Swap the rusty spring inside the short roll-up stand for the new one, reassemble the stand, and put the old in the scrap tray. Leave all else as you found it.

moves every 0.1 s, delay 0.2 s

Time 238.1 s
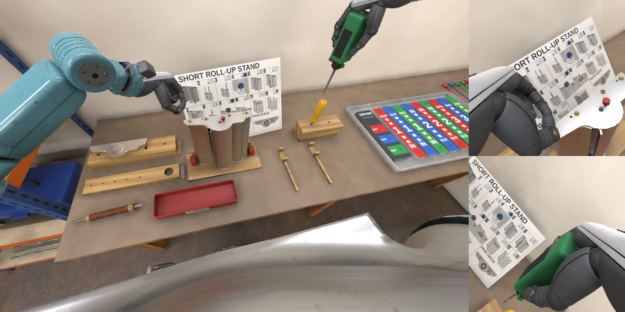C557 R577555374494600502449495586036t518519624i522570625m506570625e620536293 L468581341542590493499493400000t518461606i519449607m507456568e396560272

R536519515500506500500 L523499499501493517500
R529528513500504499500 L523499499501493516500
R522540509 L522500500501493514500
R516547506501501500500 L523501501501495512500
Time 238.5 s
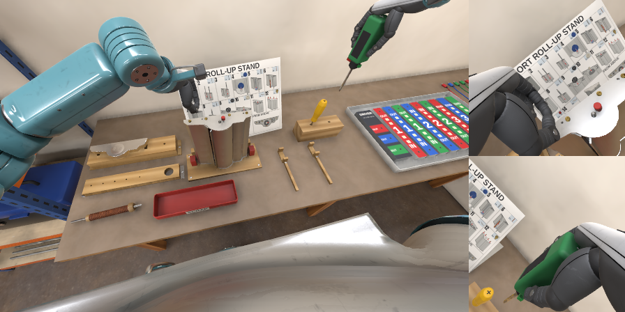C557 R595561382494600503458495591036t518519624i522570625m506570625e619537293 L477581341519598498511496401000t518461606i519449607m507456568e408553282

R515549504 L524503502500497508500
R513547504 L523504503500498505500
R509541504 L519504503
R506534502 L513503502
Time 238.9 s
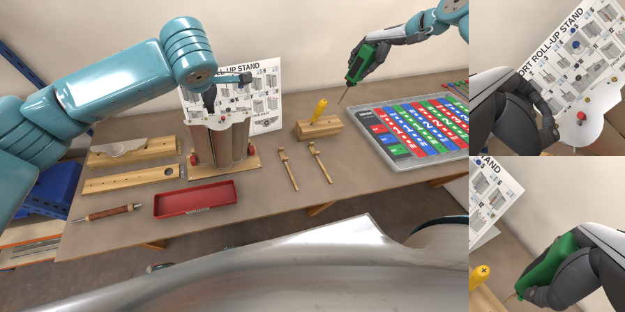C557 R603580385495600504460495591036t518519624i522570625m506570625e620542292 L486581341502600500520500402000t518461606i519449607m507456568e424548289

R503523501 L506501501
R500513500t500532490i499484495 Li500501499
R500505500
hold
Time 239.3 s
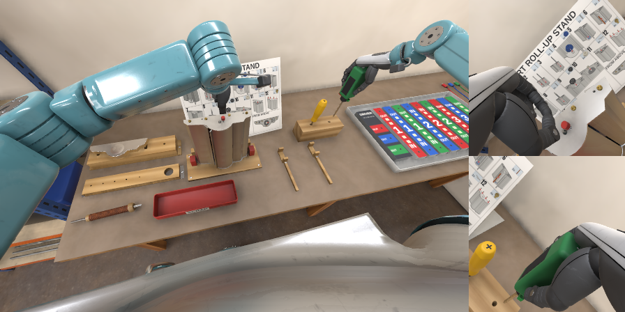C557 R606596386494600504460494591036t518519624i522570625m506570625e619547292 L492583342500600500521500402000t518461606i519449607m507456568e430548291

hold
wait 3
R499498499 L500500499
hold
hold
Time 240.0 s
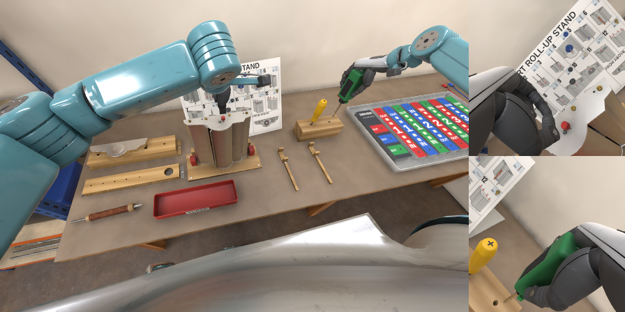C557 R606597386495600504460494591036t518519624i522570625m506570625e618548292 L492582342500600500520500402000t518461606i519449607m507456568e430548291

hold
R499500499
R498501498
R497502496
R496503495
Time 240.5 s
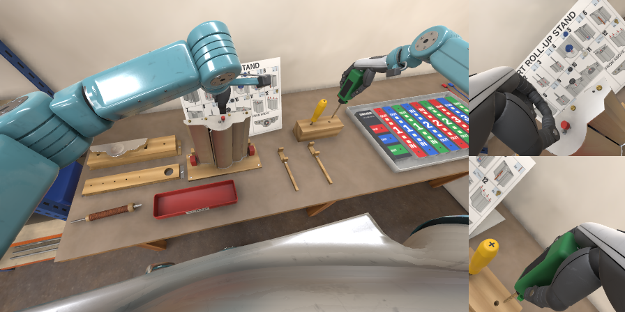C557 R606598386495600504460494591036t518519624i522570625m506570625e619548292 L492583342500600500520500402000t518461606i519449607m507456568e430548291

R496504496
R497506498
R499508499
R500508499
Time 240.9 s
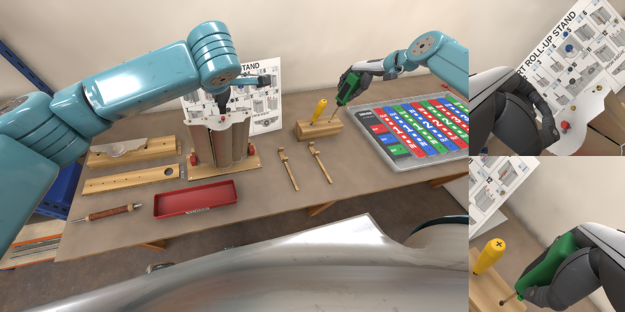C557 R604599384495600504460494591036t518519624i522570625m506570625e620548290 L492582342500600500520500402000t518461606i519449607m507456568e430548291

R500506500
R500505500
hold
hold
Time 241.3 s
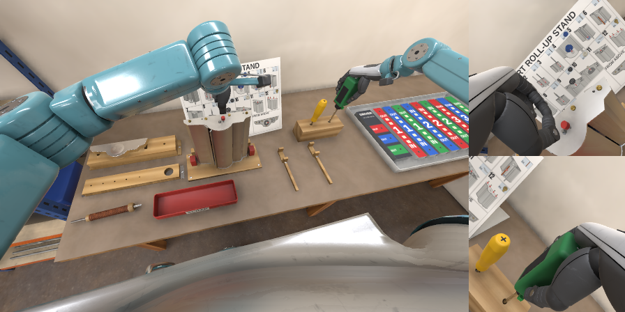C557 R604603384495600504460494591036t518519624i522570625m506570625e620549290 L492582342500600500520500402000t518461606i519449607m507456568e430548291

hold
R501500501499503501500
R502503502499507502500
R503507502499509502500
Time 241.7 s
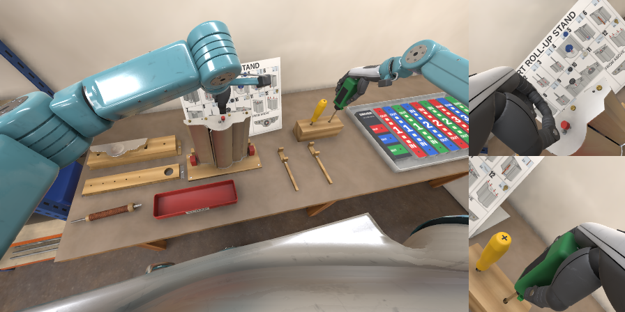C557 R604604384495600504460495592036t518519624i522570625m506570625e620549290 L492582342500600500520500402000t518461606i519449607m507456568e430548291

R504511502499510502500e500500501
R503515502499508502500e498502502
R501517501499505502500t501532490m499485494e497505503
R500518500e497506501 Li500502499
